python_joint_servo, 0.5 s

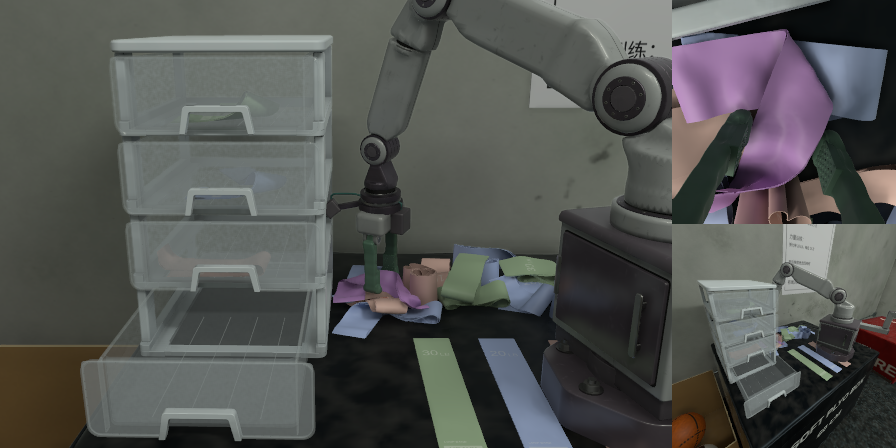R joints 62 63 97 -17 18 -2, 189 -404 631, -6 -9 -99, -70 -71 10, 50. Camera 521 572 1027, -24 -93 -29, -97 25 0
arm.servo_j([1.089, 1.093, 1.695, -0.300, 0.315, -0.032])
arm.gripper.move(0.050)

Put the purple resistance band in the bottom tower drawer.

arm.servo_j([1.088, 1.096, 1.693, -0.304, 0.313, -0.027])
arm.gripper.move(0.011)
